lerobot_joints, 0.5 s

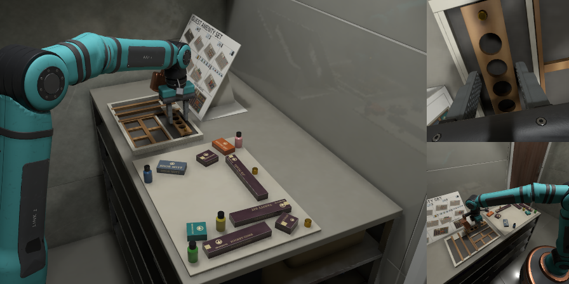R joints -45 15 94 0 72 -52, 583 513 50, 0 -1 -100, -99 -12 0, 44. Camera 311 -718 744, 26 81 -53, 95 -31 1
{"j1.pos": -44.6, "j2.pos": 14.5, "j3.pos": 93.6, "j4.pos": -0.4, "j5.pos": 71.7, "j6.pos": -52.3, "grip.pos": 40}

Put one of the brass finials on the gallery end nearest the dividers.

{"j1.pos": -36.0, "j2.pos": 10.1, "j3.pos": 96.3, "j4.pos": -0.3, "j5.pos": 73.4, "j6.pos": -65.2, "grip.pos": 27}
